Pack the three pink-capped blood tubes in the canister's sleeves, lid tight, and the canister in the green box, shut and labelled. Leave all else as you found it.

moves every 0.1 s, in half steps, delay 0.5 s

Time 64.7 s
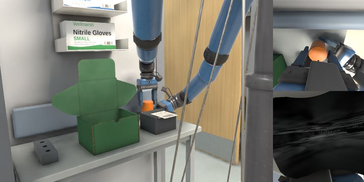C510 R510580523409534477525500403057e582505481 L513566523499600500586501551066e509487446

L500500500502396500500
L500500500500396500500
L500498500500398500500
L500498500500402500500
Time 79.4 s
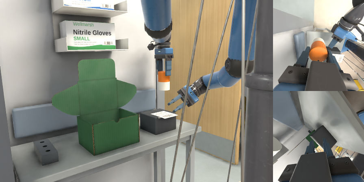C510 R540567508419545463555581479030e594515454 L535530532501600501548500412058e519478453

R488486490548464507500
R488486490548462507500
R488486490548462507500
R488486490548462507500
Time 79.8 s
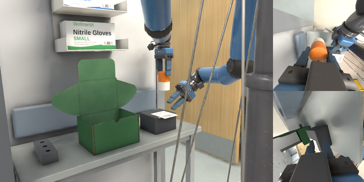C510 R538563505427557461550582527030e593515450 L535530532501600501548500412058e519478453

R488486490546462508500
R487486492546462508500
R485486492548460507500
R486486490546460508500
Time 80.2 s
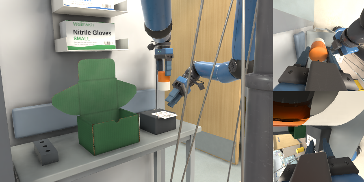C510 R536560503434567464532567567030e594515446 L535530532501600501548500412058e519478453

R487486492545460506500
R485486492545460506500
R485486492546460508500
R485486492545460506500
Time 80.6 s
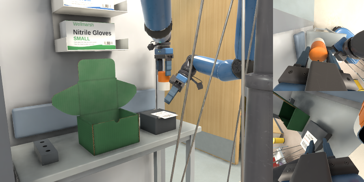C510 R533557501440575472505539592030e595516442 L535530532501600501548500412058e519478453

R483486492545460506500
R483484492545460506500
R483484492545460506500
R482486490547460503500
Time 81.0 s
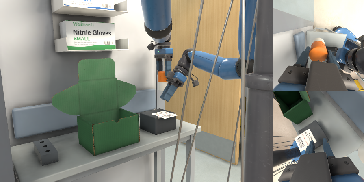C510 R529554499444581482474504596030e596515438 L535530532501600501548500412058e519478453

R483486492547460503500
R483484492543462504500
R483484492541464504500
R485490494533470503500
